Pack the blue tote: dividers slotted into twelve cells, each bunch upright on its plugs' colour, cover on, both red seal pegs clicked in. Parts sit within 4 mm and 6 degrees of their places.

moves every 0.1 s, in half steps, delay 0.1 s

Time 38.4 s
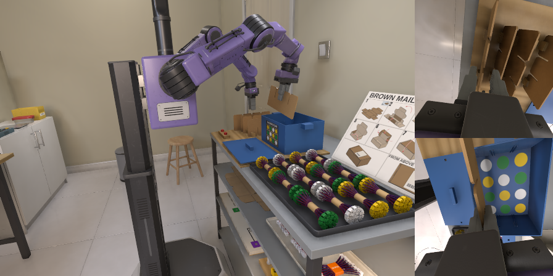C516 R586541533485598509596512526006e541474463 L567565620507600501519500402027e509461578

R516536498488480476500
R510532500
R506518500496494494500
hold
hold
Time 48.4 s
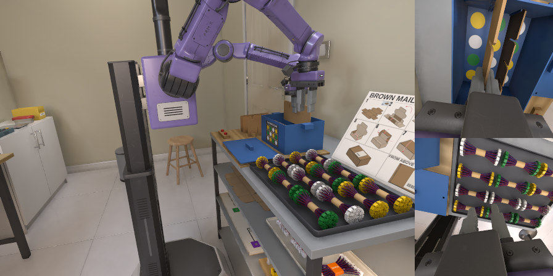C516 R583540457501600500559500419026e518446420 L604557534501600493402500482007e523482553

hold
hold
L500502500
L500504500
L500506500
L500506500
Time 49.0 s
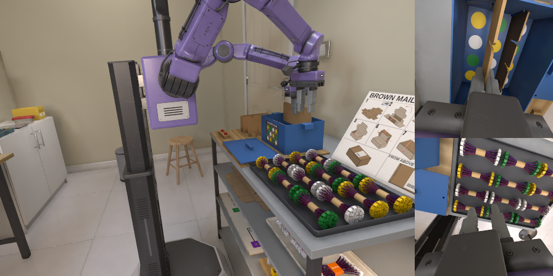C516 R583540457501600500559500419026e518446420 L604558534501600493402500481007e523482553

L500508500
L500508500
L500508500
L500508500
hold
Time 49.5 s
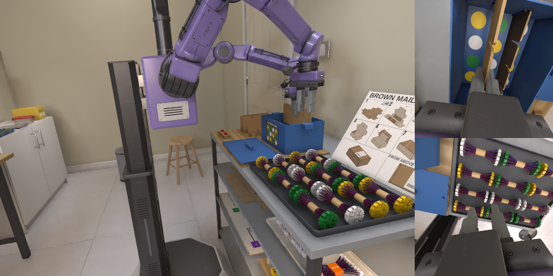C516 R583540457501600500559500419026e518446420 L604560534501600493402500481007e523483553

hold
hold
hold
L500528500
L500558500
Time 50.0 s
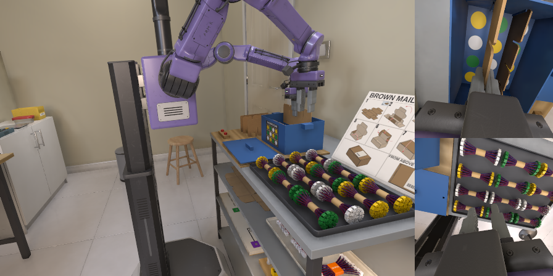C516 R583540457501600500559500419026e518446420 L604561534501600493402500481007e523483553

L498584500
L500588500
L500578500
L500560500
L500538500
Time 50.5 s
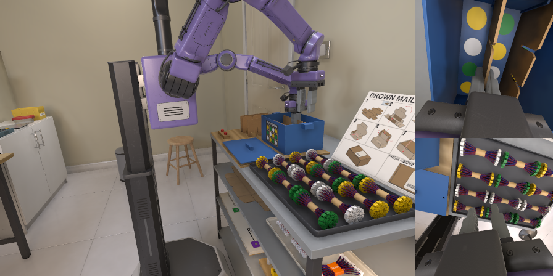C516 R583540457500600500559500419026e518446420 L604577534501600493402500481007e526492552

L500518500500500498516
hold
L500502500
hold
L500494500
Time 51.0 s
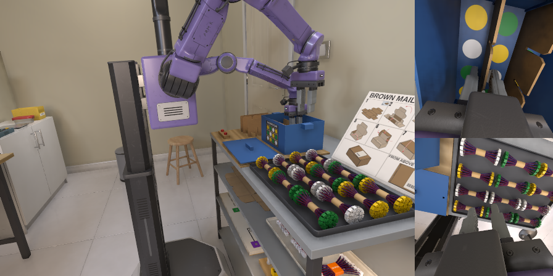C516 R583540457501600500559500419026e518446420 L604581534502600493402500481023e526495552

L500464500
L500428500
L500394502500498500500
R498498500 L496378506500496502504
L486388524502484502500
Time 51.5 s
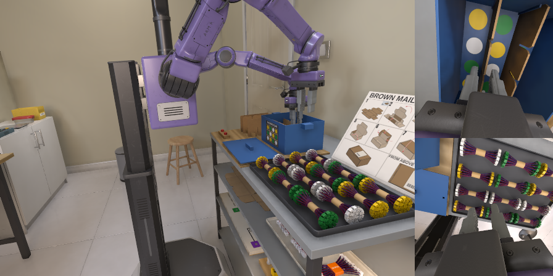C516 R583540457500600500559500419026e518446420 L604568534502600493402501480024e525489552

L478412542502472502500
L469448560502460502500
L465474568500454502500
L463490570500452504500
L463494570500452504500
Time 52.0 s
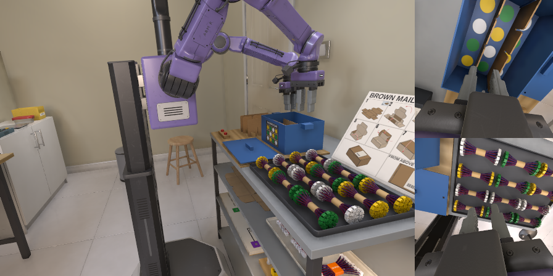C516 R583540457500600500559500419026e518446420 L599554544503600494410500457027e519472556

L463496570502452504500
L463496570502452502500
L465496570502452502500
L465494570502452502500
L463494570502454502500
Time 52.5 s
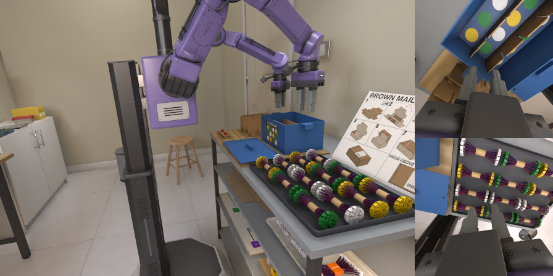C516 R583540457500600500559500419026e518446420 L591553559503600496430499428027e514463560

L463496570502454502500
L463496570502452502500
L463494570500452502500
L463496570500452504500
L463494570502452504500
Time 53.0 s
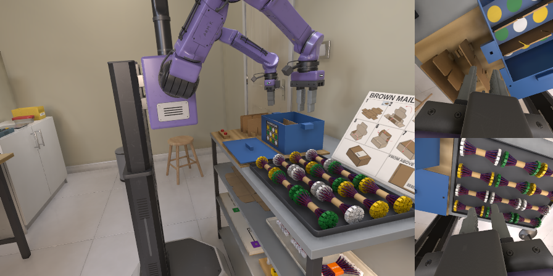C516 R583540457500600500559500419026e518446420 L583552575503600498460499408027e510458563

L463496570502452504500
L465494568502454502500
L463496568502454502500
L463500570502454502500
L463518568502454502500
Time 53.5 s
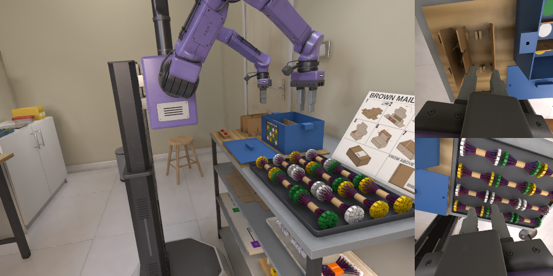C516 R583540457500600500559500419026e518446420 L576551589501600499494499400027e507454567

L467540562502456502500
L478570544502470502500
L488582524500484502500
L496566510500494500500
hold
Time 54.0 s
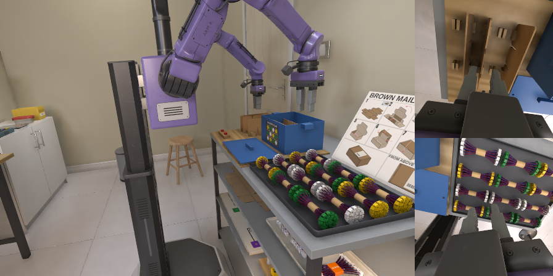C516 R583540457501600500559500419026e518446420 L570563600500600500518500402027e509457570

L498510500
hold
hold
hold
L502524500
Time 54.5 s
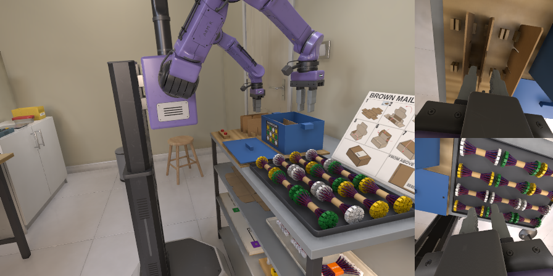C516 R583540457501600500559500419026e518446420 L570565600500600500519500402027e510459571

L502548500
L500570500
L500576500
L500566500
L500550500
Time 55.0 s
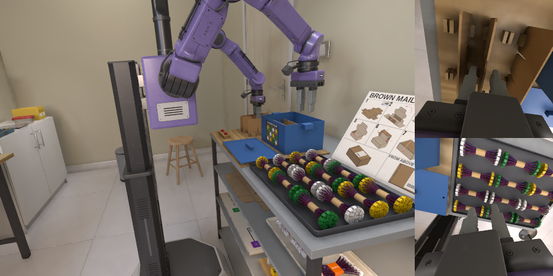C516 R583540457501600500559500419026e518446420 L571577600500600500519500402027e514465573

L500528500
hold
hold
L500500500500500500474
hold
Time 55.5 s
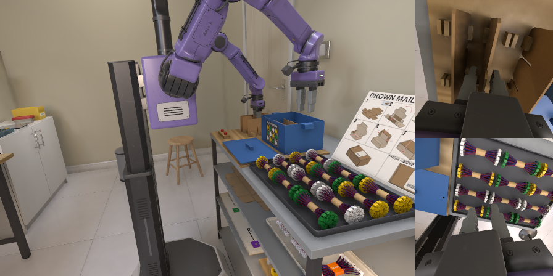C516 R583540457501600500559500419026e518446420 L571582600500600500519500402027e516468574

hold
hold
R500500504502500502500 L500494500
R494500518510502506500 L500470500
R490498536522506510500 L498440500e482466484
R484498552532508512500 L498408500
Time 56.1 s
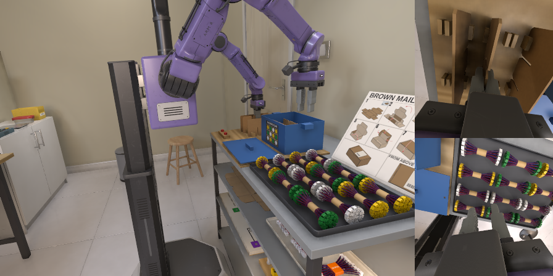C516 R583540458499600501559502419026e518447420 L571580600500600500519500402007e516468574

R479498562538510516500 L498384498
R477498568542510518500 L500370498
R477496570542510518500 L500366498
R479494570544510518500 L498368492494500500500
R479494570544510518500 L498374482486500498500
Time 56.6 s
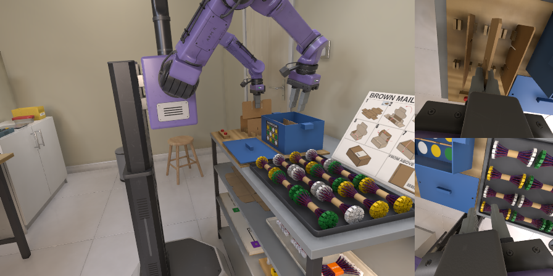C516 R579539471489595528551530419026e522452413 L571557600501600500519500402007e507455569

R479494570544510518500 L494400464474500496500
R479494570542510518500 L492434448464500494500
R479492568542510518500 L493468440456500494500
R481492570542510518500 L493488436452500492500
R481492568544510518500 L493496436452500492500
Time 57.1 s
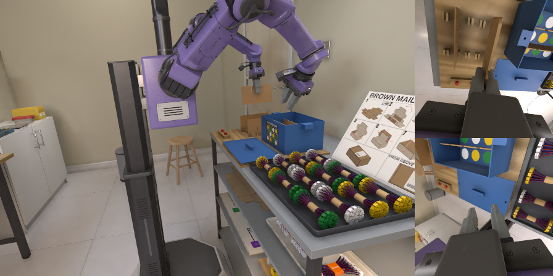C516 R575538486480580557540560430026e526460406 L569537592504598482519481404007e497447574

R481492568544510518500 L493498434452500492500e478504554
R481490566544510518500 L493496434452500492500
R481488564544510518500 L493496434452500492500
R483488564542510518500 L491496436452500492500
R483490564542510518500 L491496438454500490500
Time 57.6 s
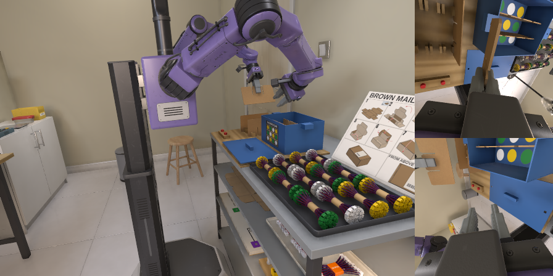C516 R571536500476555580525583451026e531472401 L568536578510585449516448416007e492448586

R483490564542510518500 L491496438454500490500
R483490564544510518500 L491494438454500490500
R483488562544510518500 L491492438452500492500
R483488560544510518500 L491492440452500492500
R485490556540510516500 L493492442454500492500
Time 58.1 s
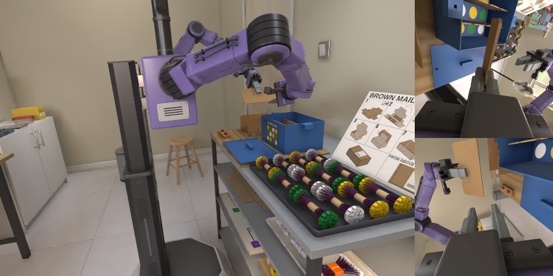C516 R567534514477524594510597478026e537487399 L566535564515562423511422439007e489454600

R486492550534508514500 L491492442454500492500e500546548
R492494532524506510500 L491490442454500492500e504550544
R496496516 L489490442452500492500e506556544
L491490444452498490500e508560542
L490492446454498490500e512564538
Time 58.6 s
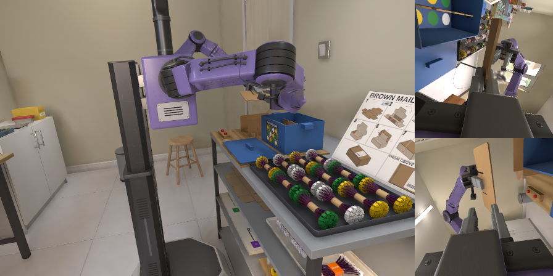C516 R565532523481500598500600500026e540499401 L564534551517531407506405469007e489464610

L490492450458500492500
L490492456464500494500
L494494472476500496500
hold
hold
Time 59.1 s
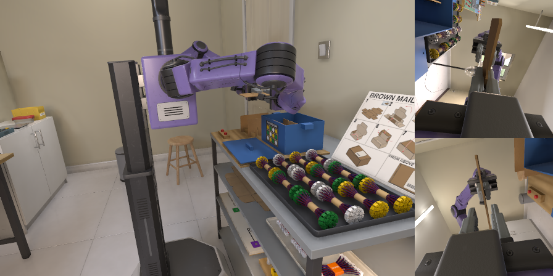C516 R565532524481500598500600500026e541499401 L562532541519502402501400498007e492476616

hold
R494500518
R492500536
R490500552
R487500558
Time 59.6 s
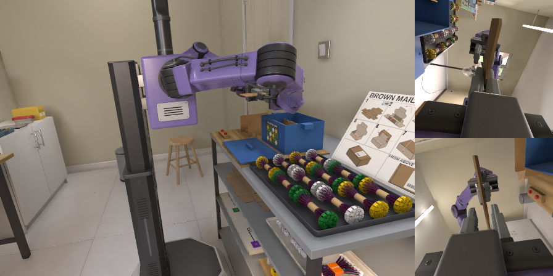C516 R564532526481500598500600500026e542500402 L562532541519501402500400499007e492477616

R487500558
R490498554
R492498536
hold
hold
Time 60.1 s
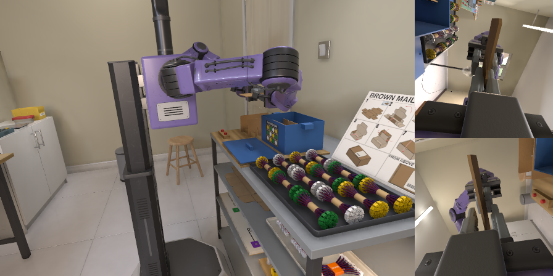C516 R562532538481500598500600500026e546501410 L562532541519501402500400499007e492477616

R500500500500500500474
hold
hold
L498500500498500500500
L498500500500500500520
